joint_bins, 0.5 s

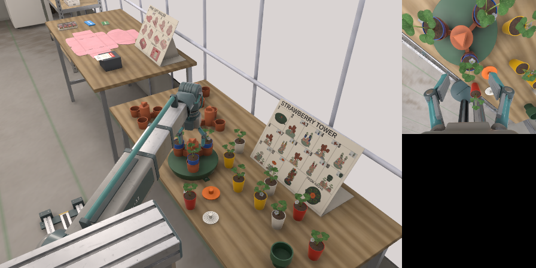R joints 51 96 108 117 0 -96 -10, 477 -532 885, 0 0 -100, -66 -75 0, 77. Torso joints 553. Base. Camera -490 -14 1729, 70 -40 -59, -51 -86 -2

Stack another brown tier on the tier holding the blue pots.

128 128 128 128 128 128 128 206 128 154 128 123
